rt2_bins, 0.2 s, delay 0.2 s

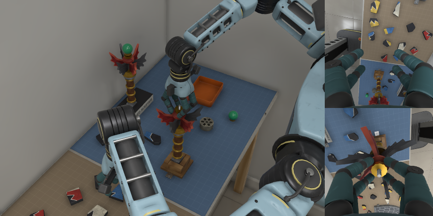R 464 -52 289, 0 -1 -100, -98 19 0, 17, tips 19 -17 131, 19 17 131, -19 17 131, -19 -17 131. L 403 330 370, 0 0 -100, 99 15 0, 56, tips 18 36 131, 19 -36 131, -19 -36 131, -19 36 131. Base. Camera 75 723 1107, 37 -63 -68, -87 -50 0

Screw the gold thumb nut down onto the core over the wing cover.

0 128 128 128 128 127 216 216 128 128 128 128 128 128 128 128 128 128 128 128 128 128 128 128 128 128 127 128 128 128 128 128 128 128 128 128 128 128 128 128 128 128
